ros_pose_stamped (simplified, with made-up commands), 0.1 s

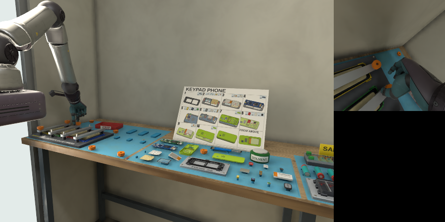R 582 302 854, 0 0 -100, 84 54 0, 30, tips 16 14 125, 15 73 126, 7 44 74, -10 40 66, -22 40 59. Base. Camera -267 -685 1130, 89 43 -17, 44 -90 2
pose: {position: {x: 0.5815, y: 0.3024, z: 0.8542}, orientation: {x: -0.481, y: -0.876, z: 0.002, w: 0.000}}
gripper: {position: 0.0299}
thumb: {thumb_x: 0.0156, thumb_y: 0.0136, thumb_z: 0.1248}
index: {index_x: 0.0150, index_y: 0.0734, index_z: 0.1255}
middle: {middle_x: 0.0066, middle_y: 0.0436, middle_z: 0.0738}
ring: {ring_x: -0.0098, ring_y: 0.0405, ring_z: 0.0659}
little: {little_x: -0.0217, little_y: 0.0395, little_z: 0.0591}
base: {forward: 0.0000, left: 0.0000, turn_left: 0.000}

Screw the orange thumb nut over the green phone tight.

pose: {position: {x: 0.6077, y: 0.3061, z: 0.8550}, orientation: {x: -0.435, y: -0.900, z: -0.003, w: -0.001}}
gripper: {position: 0.0203}
thumb: {thumb_x: 0.0157, thumb_y: 0.0236, thumb_z: 0.1238}
index: {index_x: 0.0149, index_y: 0.0736, index_z: 0.1255}
middle: {middle_x: 0.0065, middle_y: 0.0440, middle_z: 0.0732}
ring: {ring_x: -0.0098, ring_y: 0.0406, ring_z: 0.0654}
little: {little_x: -0.0216, little_y: 0.0396, little_z: 0.0591}
base: {forward: 0.0002, left: 0.0001, turn_left: 0.000}
